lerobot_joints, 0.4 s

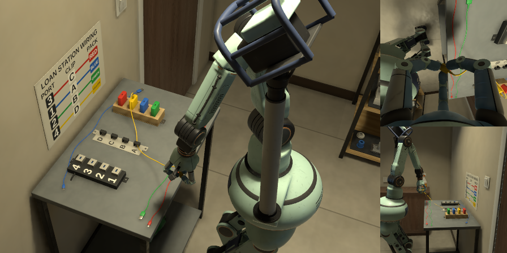R joints -44 4 144 -28 29 104, 218 175 141, 11 -9 -99, 81 -56 14, 15, tips 0 -16 131, 14 6 132, -14 6 132. Torso joints 290. Base. Camera -127 1180 1435, 22 -67 -70, -93 -36 5
{"j1.pos": -44.5, "j2.pos": 4.2, "j3.pos": 143.7, "j4.pos": -27.7, "j5.pos": 28.9, "j6.pos": 103.5, "grip.pos": 10, "thumb_x.pos": 0.0, "thumb_y.pos": -15.8, "thumb_z.pos": 131.0, "index_x.pos": 13.8, "index_y.pos": 6.1, "index_z.pos": 132.2, "middle_x.pos": -13.8, "middle_y.pos": 6.3, "middle_z.pos": 132.1, "t1.pos": 289.8, "forward.pos": 0.0, "left.pos": 0.0, "turn_left.pos": 0.0}

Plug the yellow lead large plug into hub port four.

{"j1.pos": -46.7, "j2.pos": 5.8, "j3.pos": 143.9, "j4.pos": -29.2, "j5.pos": 27.8, "j6.pos": 107.3, "grip.pos": 0, "thumb_x.pos": 0.0, "thumb_y.pos": -16.1, "thumb_z.pos": 130.4, "index_x.pos": 10.1, "index_y.pos": 5.4, "index_z.pos": 129.8, "middle_x.pos": -9.8, "middle_y.pos": 5.4, "middle_z.pos": 129.9, "t1.pos": 289.8, "forward.pos": 0.0, "left.pos": 0.0, "turn_left.pos": 0.0}
